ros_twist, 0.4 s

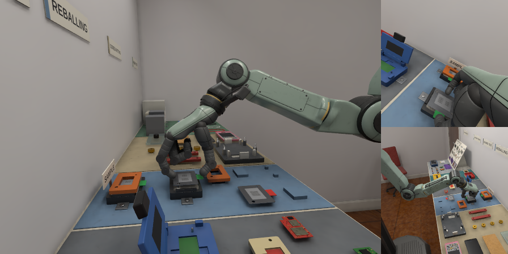R 678 -124 35, 1 20 -98, 100 -9 -1, 34, tips 20 20 138, 20 92 139, 8 55 76, -14 51 68. Base. Camera 764 299 234, -21 -96 -20, -98 22 -2

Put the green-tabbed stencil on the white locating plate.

twist: {linear: {x: 0.001, y: -0.001, z: -0.014}, angular: {x: 0.00, y: 0.00, z: 0.00}}
gripper: {position: 0.019}
thumb: {thumb_x: 0.000, thumb_y: 0.000, thumb_z: 0.000}
index: {index_x: 0.000, index_y: 0.000, index_z: 0.000}
middle: {middle_x: 0.000, middle_y: 0.000, middle_z: 0.000}
ring: {ring_x: 0.000, ring_y: 0.000, ring_z: 0.000}
cmd_vel: {linear: {x: 0.000, y: 0.000}, angular: {z: 0.000}}
